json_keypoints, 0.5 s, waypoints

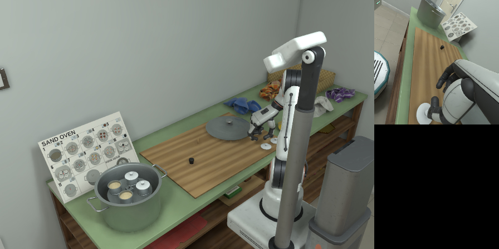R 460 -351 72, 0 0 -100, 50 87 1, 13, tips 24 42 155, 25 91 157, 9 62 105, -14 57 94, -31 56 84. Base. Camera -504 925 1110, 67 -54 -51, -64 -77 -2
{"arm": {"points": [459.4, -351.5, 192.3, 451.6, -365.4, 72.2, 468.2, -336.5, 72.4], "thumb": [24.3, 41.9, 154.6], "index": [24.8, 91.3, 156.9], "middle": [9.1, 61.8, 105.1], "ring": [-14.0, 57.2, 93.9], "little": [-30.5, 55.9, 84.3]}, "base": [0.0, 0.0, 0.000]}

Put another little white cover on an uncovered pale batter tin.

{"arm": {"points": [453.8, -392.5, 182.6, 445.3, -408.1, 62.8, 462.1, -379.6, 62.5], "thumb": [24.5, 42.2, 154.7], "index": [24.8, 90.8, 156.8], "middle": [8.9, 61.9, 104.5], "ring": [-14.0, 57.2, 94.0], "little": [-29.8, 56.0, 83.5]}, "base": [-0.2, 0.0, 0.000]}
